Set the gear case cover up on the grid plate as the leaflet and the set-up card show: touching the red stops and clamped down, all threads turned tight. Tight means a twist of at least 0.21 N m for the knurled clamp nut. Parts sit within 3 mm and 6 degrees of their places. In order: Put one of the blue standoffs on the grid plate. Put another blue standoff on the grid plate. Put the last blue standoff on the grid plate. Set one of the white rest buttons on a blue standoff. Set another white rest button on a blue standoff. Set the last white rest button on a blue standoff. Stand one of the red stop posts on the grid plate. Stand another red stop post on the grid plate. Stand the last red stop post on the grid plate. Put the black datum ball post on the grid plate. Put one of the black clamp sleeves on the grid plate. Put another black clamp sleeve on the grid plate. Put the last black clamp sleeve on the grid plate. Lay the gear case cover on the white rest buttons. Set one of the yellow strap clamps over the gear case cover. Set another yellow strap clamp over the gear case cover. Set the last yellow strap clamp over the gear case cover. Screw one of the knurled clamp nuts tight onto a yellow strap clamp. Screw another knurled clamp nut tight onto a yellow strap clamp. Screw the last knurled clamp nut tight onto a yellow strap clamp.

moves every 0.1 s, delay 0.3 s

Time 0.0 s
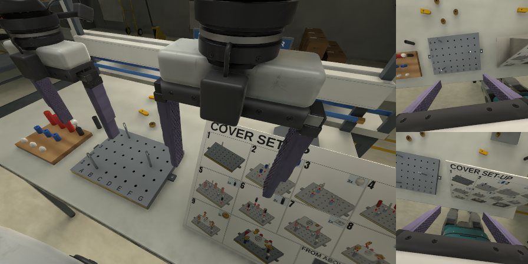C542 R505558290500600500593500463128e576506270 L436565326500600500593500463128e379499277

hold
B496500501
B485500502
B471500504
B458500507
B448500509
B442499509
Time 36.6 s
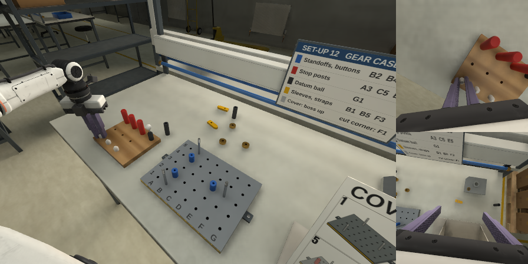C542 R609552287519595523577500436128e626518209 L400622378500600500600500501016e386549304

L500488500
L501477500
L511474496
L524478492
L539484487
L552491483
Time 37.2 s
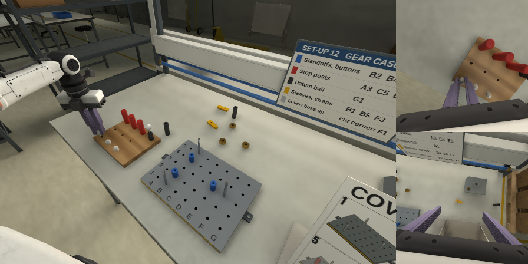C542 R609552287519595523577500436128e626518209 L402614377501600500600499501016e385547304

L558495480e506499506
L560496480
L561495480
L560495480
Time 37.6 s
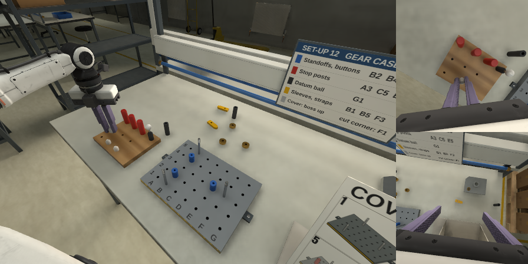C542 R609552287519595523577500436128e626518209 L420609371500600501600500501016e385547304

L559495480
L559495480e527501519
L560495481e531499520
L560494481
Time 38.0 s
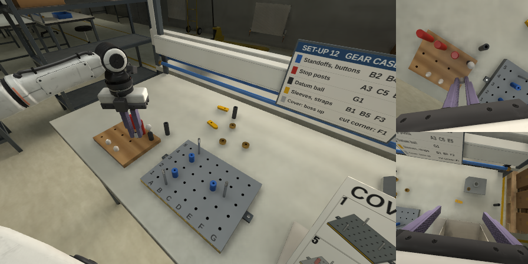C542 R609552287519595523577500436128e626518209 L446607363500600500600500501016e391548309

L559494480
L557495481
L548500484
L535505488
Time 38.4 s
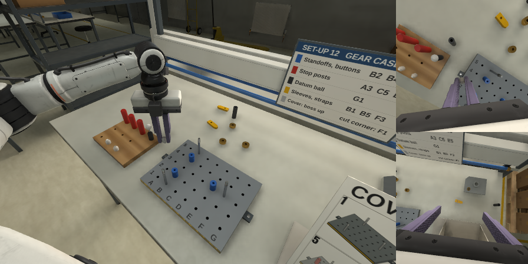C542 R609552287519595523577500436128e626518209 L472604354500600500600500501016e405548318

L519513494
L507518498
L501513500
hold
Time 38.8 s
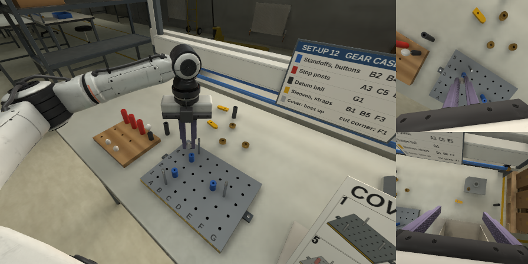C542 R609552287519595523577500436128e626518209 L491606347500600500600500501016e421551323

hold
hold
hold
hold
hold
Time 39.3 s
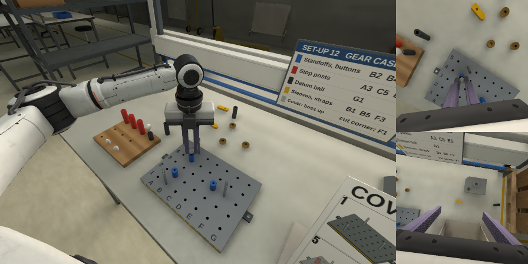C542 R609552287519595523577500436128e626518209 L492610347500600500600500501016e421552323

hold
L500502500
L500504500
L500505500
L500505500
L500505500
L500505500
L500505500
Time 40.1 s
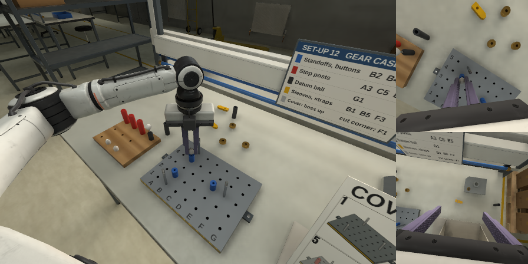C542 R609552287519595523577500436128e626518209 L492611347500600500600500501016e421553323

L500504500500500500510
L500502500500500500509
hold
hold
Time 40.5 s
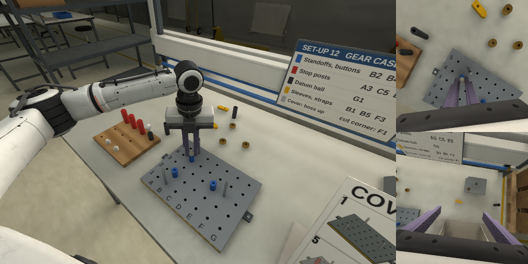C542 R609552287519595523577500436128e626518209 L492613347500600500600500501016e421554323

hold
hold
hold
hold
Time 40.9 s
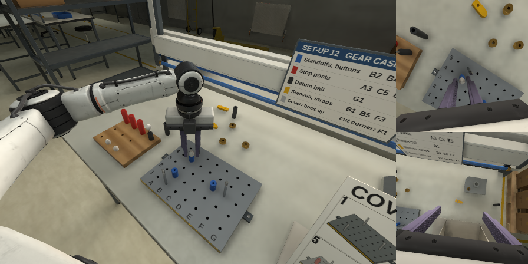C542 R609552287519595523577500436128e626518209 L492614347500600500600500501025e421554323

L500488500
L498477500500500500510
L489476503e492486500
L476482506
L459492511
